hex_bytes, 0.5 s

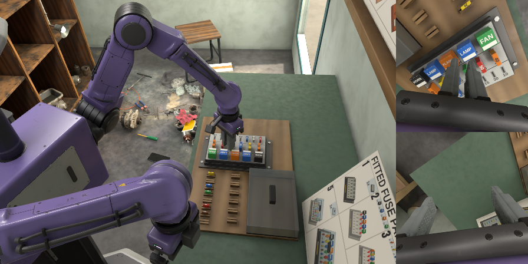R -80 612 299, 0 100 0, 48 0 88, 94. L 48 798 769, 0 100 0, -60 0 80, 15. Base. Camera 905, -5 69 72, 100 7 0

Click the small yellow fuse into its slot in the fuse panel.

800800800800800800000A777888977FE805C51D6E800800800
